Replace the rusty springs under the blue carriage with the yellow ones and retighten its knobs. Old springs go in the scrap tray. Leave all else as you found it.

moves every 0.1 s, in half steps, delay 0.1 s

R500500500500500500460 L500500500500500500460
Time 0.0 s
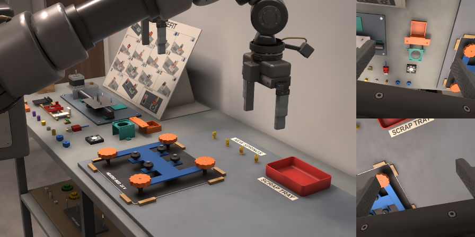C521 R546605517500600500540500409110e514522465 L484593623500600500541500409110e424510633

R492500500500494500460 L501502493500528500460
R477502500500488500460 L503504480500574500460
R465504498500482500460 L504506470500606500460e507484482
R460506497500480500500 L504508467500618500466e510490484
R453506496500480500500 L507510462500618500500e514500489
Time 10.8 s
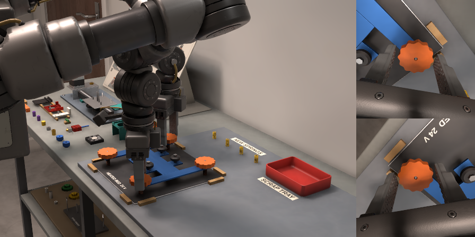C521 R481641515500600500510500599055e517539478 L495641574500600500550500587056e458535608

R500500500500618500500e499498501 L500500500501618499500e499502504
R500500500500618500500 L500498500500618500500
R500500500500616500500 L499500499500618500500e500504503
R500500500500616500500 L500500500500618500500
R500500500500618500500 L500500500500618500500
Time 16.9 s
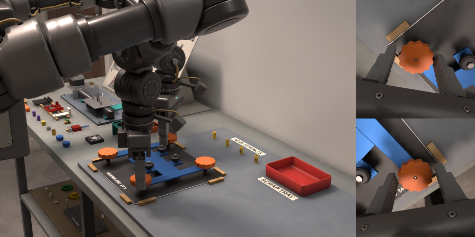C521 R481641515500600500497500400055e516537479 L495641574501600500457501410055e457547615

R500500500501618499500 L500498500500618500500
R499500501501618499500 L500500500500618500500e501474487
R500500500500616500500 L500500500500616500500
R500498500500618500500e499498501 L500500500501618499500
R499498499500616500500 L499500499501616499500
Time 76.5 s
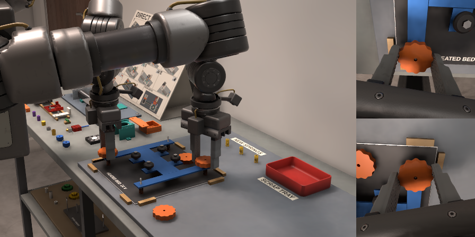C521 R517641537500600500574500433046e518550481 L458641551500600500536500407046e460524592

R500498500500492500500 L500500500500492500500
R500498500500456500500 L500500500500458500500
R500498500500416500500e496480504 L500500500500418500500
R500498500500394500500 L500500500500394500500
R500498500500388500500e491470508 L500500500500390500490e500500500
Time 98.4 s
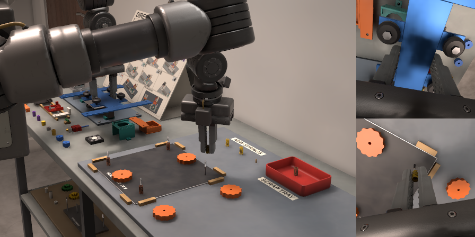C521 R518633538503599510595500470009e519545473 L450626605500600500415500448044e416528647

hold
hold
hold
R499504499
R499508499
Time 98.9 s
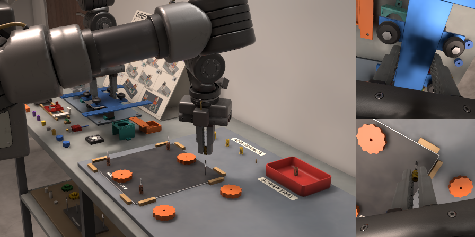C521 R517633537503600509595500470009e519545473 L450626605500600500415500448044e416528647

R499512499
R500512500
R500512500
R499512499
R499512499
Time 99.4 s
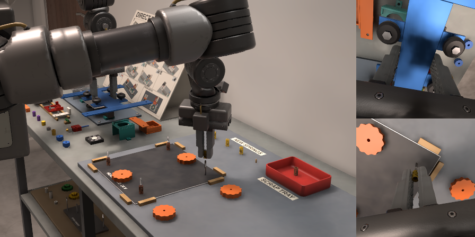C521 R517636537503600509595500470009e520547474 L450626605500600500415500448044e416528647

R500512500
R500512500
R500512500
R500512500
R500512500
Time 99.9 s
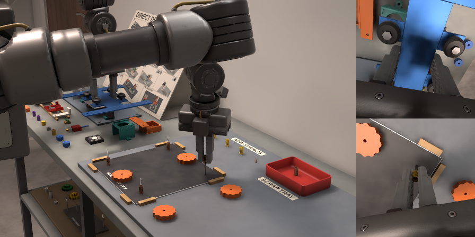C521 R517639537503600509595500470009e520549474 L450626605500600500415500448044e416528647

R499512499
R499512499
R500512500
R500512500
R500512500
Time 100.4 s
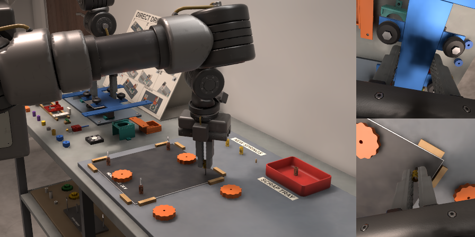C521 R517642537503600509595500470009e520552474 L450626605500600500415500448044e416528647

R499512499
R499512499
R499512499
R500510500
R500506500
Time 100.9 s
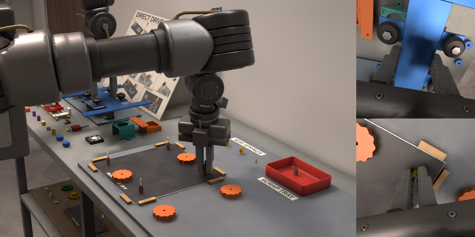C521 R517645537503600509595500470009e520554474 L450626605500600500415500448044e416528647

hold
hold
R500500500501500499517
hold
hold
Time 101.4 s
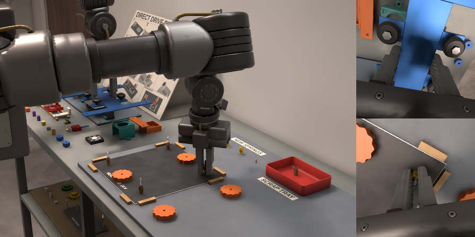C521 R517646537503599510595500470009e520555475 L450626605500600500415500448044e416528647

hold
R499498499
R499494499
R500490500
R500484500
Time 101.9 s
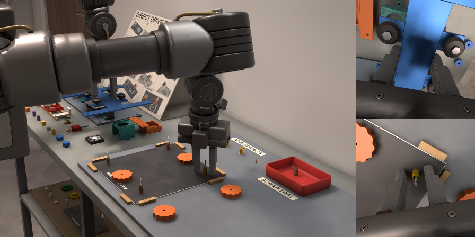C521 R517646537503599510595500470026e520555474 L450626605500600500415500448044e416528647

R501478499
R500468497
R499460501e496466501
R487460518
R473468541503500500500
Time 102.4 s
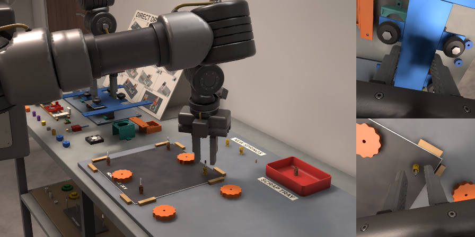C521 R517638538503599510595500470026e520550474 L450626605500600500415500448044e416528647

R460482565504500499500
R451492579506500497500
R446498585506500497500
R444500586507500499500
R446500587e461502575
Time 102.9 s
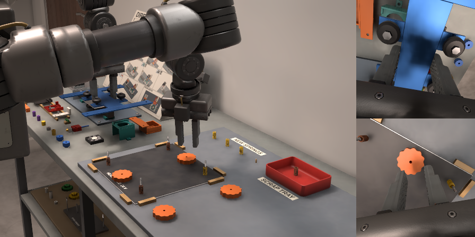C521 R506635555505599514595500470026e515548487 L450626605500600500415500448044e416528647

R447502586506500497500
R454508573506500497500
R463520556507500499500
R480532531
R494540511
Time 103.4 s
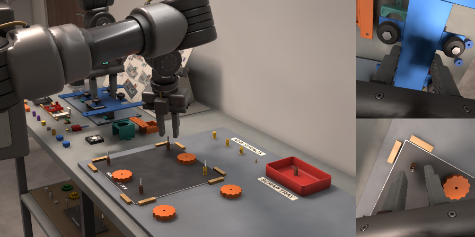C521 R495638573506598518595500470026e506551503 L450626605500600500415500448044e416528647

R501536501
R500530500
R499520499
R499514499
R500508497
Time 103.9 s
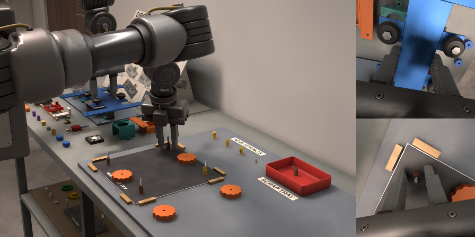C521 R495645574506598519595500470026e505557505 L450626605500600500415500448044e416528647

hold
hold
hold
R500498500500500500481
hold
hold
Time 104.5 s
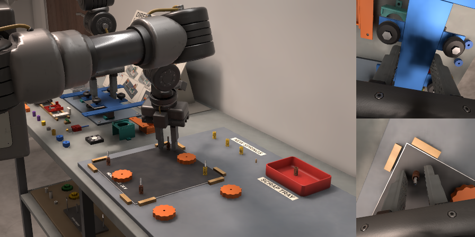C521 R495646574506598519595500470025e505558505 L450626605500600500415500448044e416528647

hold
R500500500500500500496
R500496500
R499490499
R499480499
R499472499
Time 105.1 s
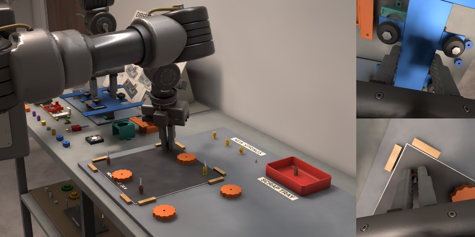C521 R495645574506598519595500470009e505557505 L450626605500600500415500448044e416528647

R500460500e499468499
R501450499e500458494
R521452487500506500500
R545464472500512500500
R572480457500518500500
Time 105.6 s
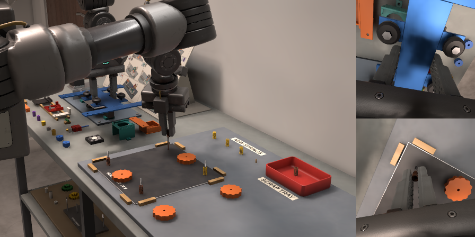C521 R496636573506598519595500469009e506550503 L450626605500600500415500448044e416528647

R591492447500520500500
R599500444500520500500
R601500443500520500500
R598500443500520500500e526496446
R599498441500520497500
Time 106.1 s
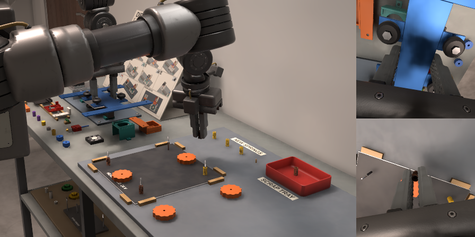C521 R517633561509598518589500454009e514549490 L450626605500600500415500448044e416528647

R599498441500520497500
R601500443500520500500
R599502441500520500500
R599500441500520500500
R598500443499520499500
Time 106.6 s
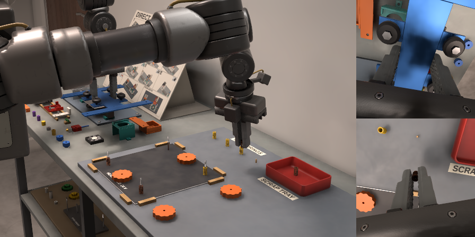C521 R542633546512598516579500439009e518549478 L450626605500600500415500448044e416528647

R596504444499520499500
R578520454501520499500
R555536468501520499500
R530544482500514500500e500524506
R511540494
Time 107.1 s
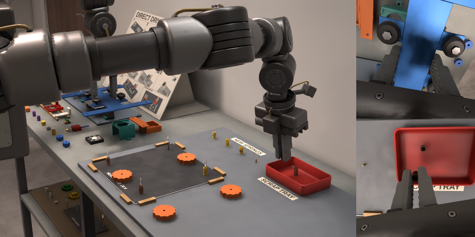C521 R563637534514598514568500427009e520554475 L450626605500600500415500448044e416528647

R501532499
R497526500
R500518500
R500512500
hold
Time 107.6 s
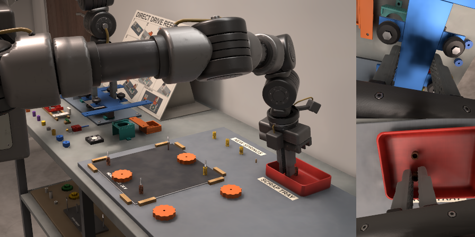C521 R564645533515598513566500425009e520558477 L450626605500600500415500448044e416528647

hold
R500500500
hold
hold
R499500499500500500511
hold
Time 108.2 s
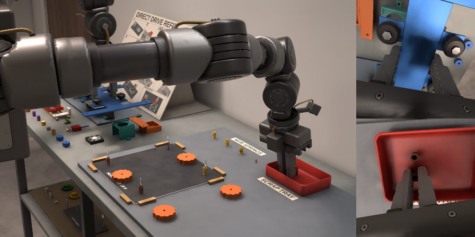C521 R565646533515598513566500425009e519559477 L450626605500600500415500448044e416528647

hold
hold
R500498500
R500494500
R500490500
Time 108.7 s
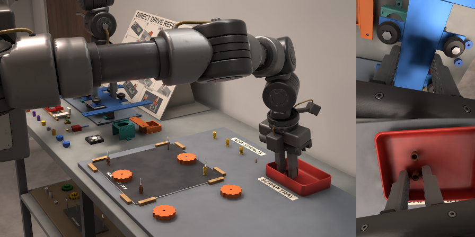C521 R564646533515598513566500425020e520559477 L450626605500600500415500448044e416528647

R500484500
R499476499
R499468499
R493466510501498499500
R479470535504490496500
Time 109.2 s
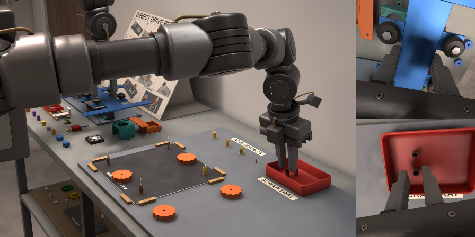C521 R564641533515598513566500425020e520556476 L450626605500600500415500448044e416528647

R461478561506482494500
R447490583507476493500
R440500596507476493500
R439504600507478493500e480502554
R436504600509478494500e477502556
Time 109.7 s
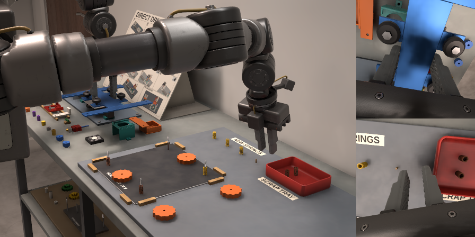C521 R553637551517596521577500437020e518554481 L450626605500600500415500448044e416528647

R436504600510476493500e476506555
R436506597509476494500e474514554
R436504600510478496500e469512559
R436502600510478496500e466508559
R439502597510478496500
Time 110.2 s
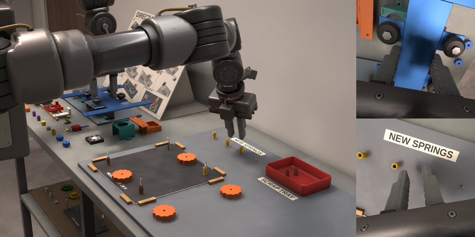C521 R538638576516594531588500453020e511556496 L450626605500600500415500448044e416528647

R442504589510478496500
R452502573510478496500
R466502551510480496500
R483500525
hold
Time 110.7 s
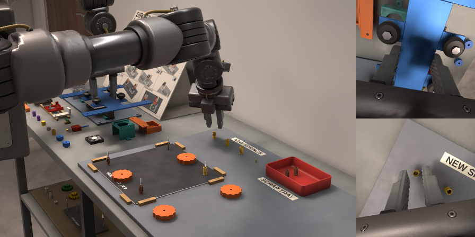C521 R526639595513590541595500470020e503559508 L450626605500600500415500448044e416528647

hold
hold
R501512499500500500506
R503526497
R503534497
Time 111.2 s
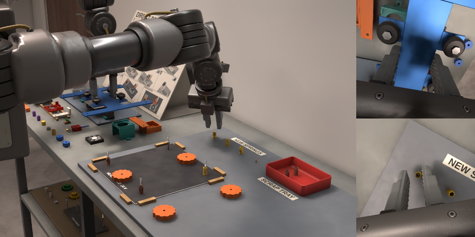C521 R526641595513590542595500470020e503560508 L450626605500600500415500448044e416528647

R503530497
R501522499
R499516499
R497508500
hold
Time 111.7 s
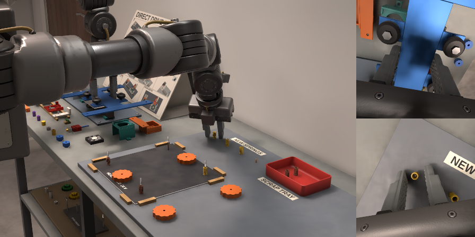C521 R526647595513590542595500470026e503565508 L450626605500600500415500448044e416528647

hold
hold
R500498500500500500481
hold
hold
hold
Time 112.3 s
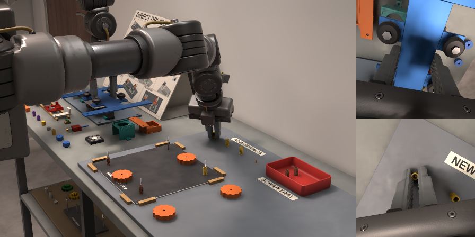C521 R526647595513590542595500470009e502565509 L450626605500600500415500448044e416528647

R501500499500500500496
hold
R499498499
R499492499
R500484500
R500478500
R496464496
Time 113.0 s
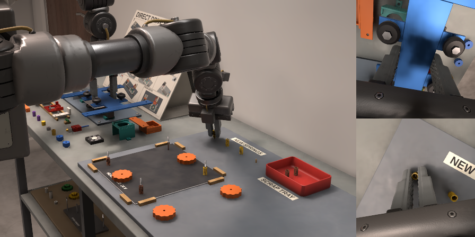C521 R526645595513590542595500470009e503564508 L450626605500600500415500448044e416528647

R489446491e511452486
R472440480
R446452463
R424472449
R417486442
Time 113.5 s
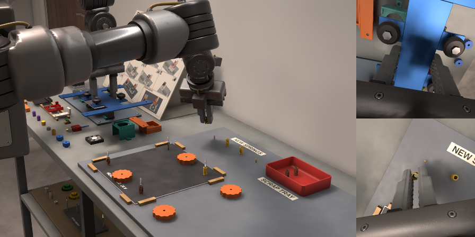C521 R521634591513590542595500470009e507554503 L450626605500600500415500448044e417528647

R413496440e523490461
R413500443e516490470
R422502450e509490483
R438500460
R461502474
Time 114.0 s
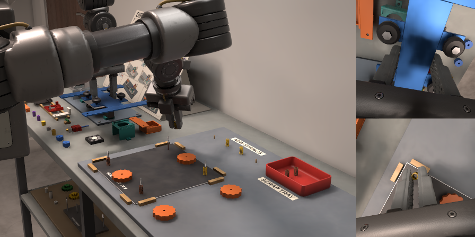C521 R499632576513590542595500470009e512551494 L450626605500600500415500448044e416528647

R482502487
hold
hold
hold
hold
R499504499
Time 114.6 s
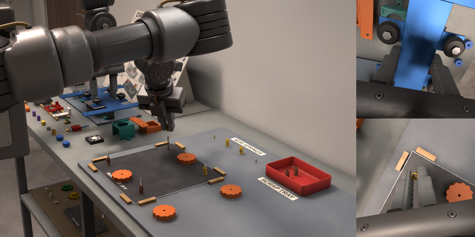C521 R495633574513590542595500470009e512551493 L450626605500600500415500448044e417528647

R500510500
R500512500
R500512500
R499512499
R499512499
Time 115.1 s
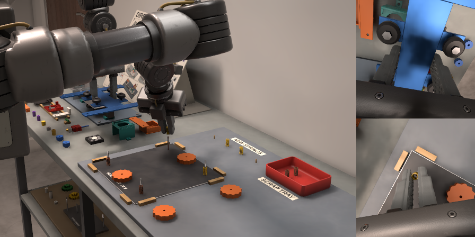C521 R495635574513590542595500470009e512552493 L450626605500600500415500448044e417528647

R500512500
R500512500
R500512500
R499512499
R499512499
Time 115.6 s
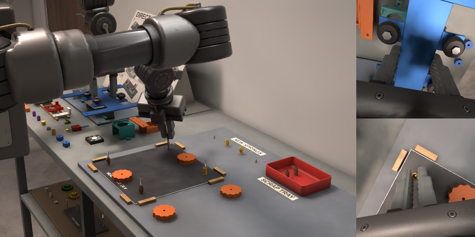C521 R495638574513590542595500470009e512555494 L450626605500600500415500448044e417528647

R501512499
R501512499
R500512500
R499512499
R499512499
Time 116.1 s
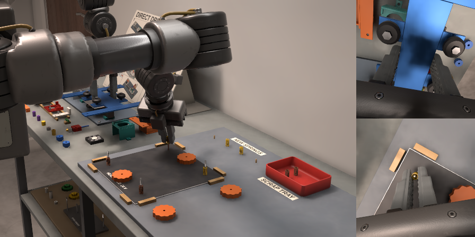C521 R495642574513590542595500470009e512558494 L450626605500600500415500448044e417528647

R500512500
R500512500
R500512500
R500512500
R500510500
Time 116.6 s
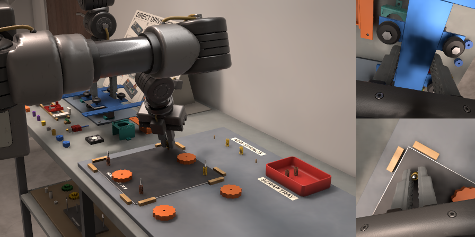C521 R495645574513590542595500470009e512560494 L450626605500600500415500448044e417528647

hold
hold
hold
R499500499500500500517
hold
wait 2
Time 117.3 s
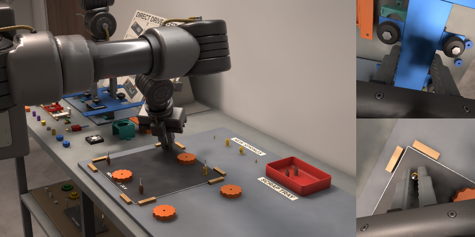C521 R495646574513590542595500470014e512561494 L450626605500600500415500448044e417528647

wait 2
R500498500
R500494500
R500486500e500484503
R499480499e499478499
R500472500
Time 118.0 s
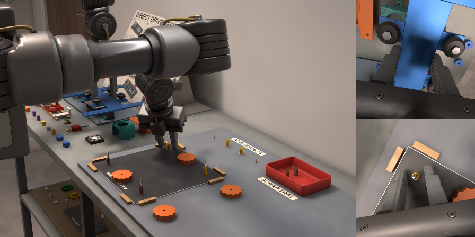C521 R495645574513590542595500470026e512560494 L450626605500600500415500448044e417528647

R500464500
R492458494497496500500
R469464480493490501500
R446476466489486503500
R428488456486484503500e490474513
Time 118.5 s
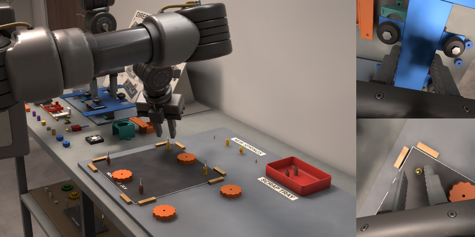C521 R493636573512591540596500473026e512553494 L450626605500600500415500448044e417528647

R417496450484482504500e489476514
R411500444484482504500e484480521
R411502444486484503500e483486525
R414502447486484503500e479488532
R422508450484482501500e479494532
